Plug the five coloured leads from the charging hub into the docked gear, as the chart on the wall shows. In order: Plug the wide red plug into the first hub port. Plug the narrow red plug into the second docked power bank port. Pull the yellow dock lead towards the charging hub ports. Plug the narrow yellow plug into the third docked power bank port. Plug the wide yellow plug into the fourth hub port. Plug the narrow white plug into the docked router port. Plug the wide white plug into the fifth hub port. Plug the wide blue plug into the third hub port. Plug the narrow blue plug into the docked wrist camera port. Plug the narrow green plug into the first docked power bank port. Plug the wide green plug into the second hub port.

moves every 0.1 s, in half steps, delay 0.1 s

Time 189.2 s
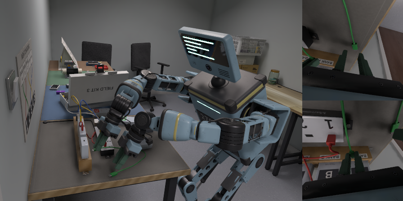C520 R456643469460587470560500420012e501588559 L479647448454587482536500407030e577593434

R500500500 L500500500
L497502501499496502500
L497506498499484502500
L496508495500470500500
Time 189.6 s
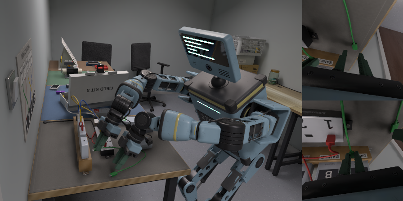C520 R456643469460587470560500420012e501588559 L479647448454586481538500408030e577593434

L494510494500466500500
L492510493500466500500
L494512494500466500500
L495514497500470500500
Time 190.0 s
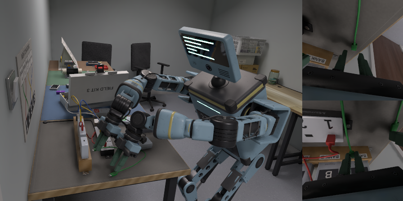C520 R456643469460587470560500420012e501588559 L477649447460587470560500420030e573594439

L497524498500482500500
L499530497
L500530500
L500522500e496504502
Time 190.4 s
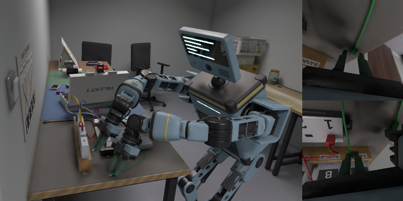C520 R456643469460587470560500420012e502588559 L477655446464587465569500428030e570596442

L500512500
hold
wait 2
L500508500
L500508500502500501470
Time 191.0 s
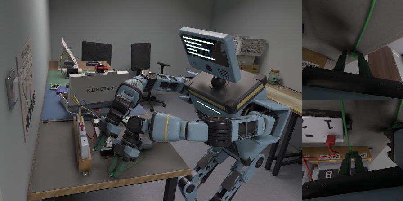C520 R456643469460587470560500420012e501588559 L477656446463586465569500428030e569596443

hold
hold
hold
R499498502e502490501 L498504503
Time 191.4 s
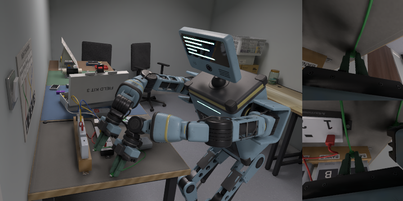C520 R456643469460586470560500420012e501588559 L477656446463586465569500428015e570596442

R505480503 L506488497
R516458509498502499500 L519468488503496502500
R536444521497508498500 L530454480514476515500
R552438530490518497500 L538452478528454532500
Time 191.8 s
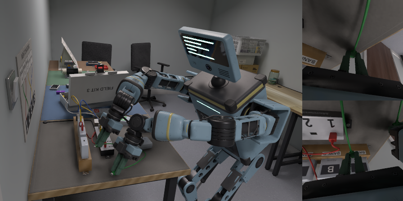C520 R458637471459586470559499419012e501584561 L480652444463586466572503430015e572594440

R556448530480540491500 L539458481533444538500
R553460528467560485500 L534468485534446536500
R548470525461568484500 L530474488534448533500
R543474525459570483500e505464531 L532476489535450532500
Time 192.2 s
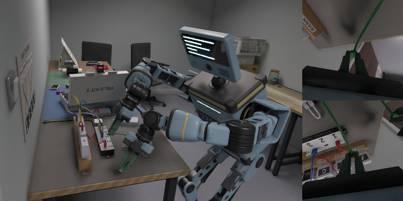C520 R470626478455584469528480406012e500574570 L488643441452582469587539468015e583591429

R539478520458570485500 L532476493535452532500
R536480518456570484500 L532478493536454530500
R531484518454568483500 L531478495536456530500
R528486516453568485500 L531476495536456530500
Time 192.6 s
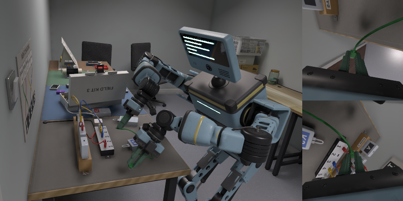C520 R478621482449580468475450417012e501567576 L495638439444577471578561512015e593594421

R527488513452566486500 L532474498537456528500
R526488511451566485500 L534474497538458529500
R522490510450564487500e504492500 L533474499538460529500e542510480
R517492510448562486500e503494499 L533474499538460529500e539508481
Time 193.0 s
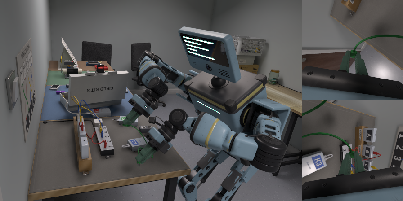C520 R484618485441574467436433462012e501566578 L502632439436571472552567552015e603597416

R518492508445562487500 L533470499538460529500
R517492507444560488500 L535472500541460529500
R515492506443558490500 L535472500541462529500
R513492505442556489500 L536468498540464530500
